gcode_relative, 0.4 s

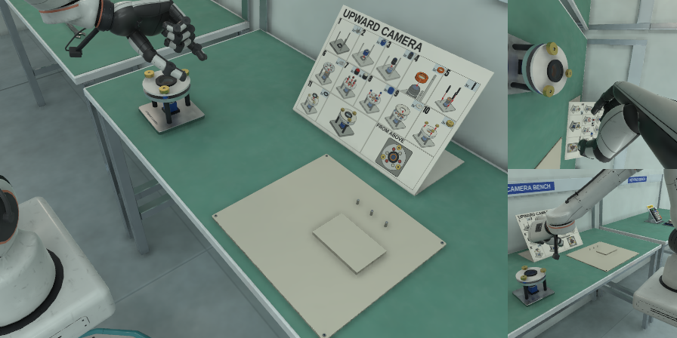R 590 228 205, 36 -74 -57, 91 42 3, 45, tips 21 20 176, 21 112 178, 9 62 105, -14 57 93, -30 55 84. Camera 101 -565 720, 48 56 -68, 76 -65 0

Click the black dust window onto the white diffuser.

M2
